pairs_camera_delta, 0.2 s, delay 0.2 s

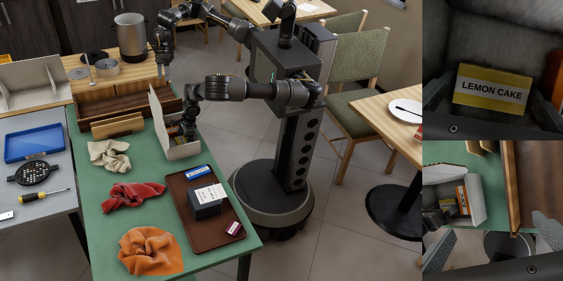R -243 -322 1837, 1 96 28, -41 -25 88, 110. L -140 10 1761, -24 78 57, -36 -62 69, 105. Base. Camera 1202, 0 -75 -67

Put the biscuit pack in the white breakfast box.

R: position x=+0 y=+0 z=+0 | L: position x=+0 y=-27 z=-24 rotation rx=+0.0 ry=-0.1 rz=+0.0 | base forward=+0 left=+0 turn_left=+0.0
